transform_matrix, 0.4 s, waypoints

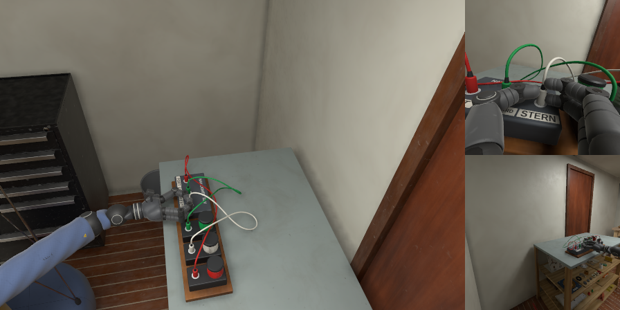R 450 -701 82, 70 -72 -1, -71 -69 9, 6, tips 0 -16 158, 15 12 160, -15 14 161. Base. Camera -219 -1191 1056, 66 33 -67, 47 -88 3
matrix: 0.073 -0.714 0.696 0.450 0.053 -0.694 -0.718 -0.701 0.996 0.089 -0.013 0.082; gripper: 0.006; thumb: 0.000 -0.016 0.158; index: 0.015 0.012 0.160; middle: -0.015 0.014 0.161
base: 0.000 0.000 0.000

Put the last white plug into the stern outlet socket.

matrix: 0.074 -0.714 0.696 0.450 0.055 -0.694 -0.718 -0.701 0.996 0.091 -0.012 0.079; gripper: 0.021; thumb: 0.000 -0.022 0.159; index: 0.015 0.021 0.160; middle: -0.015 0.021 0.160
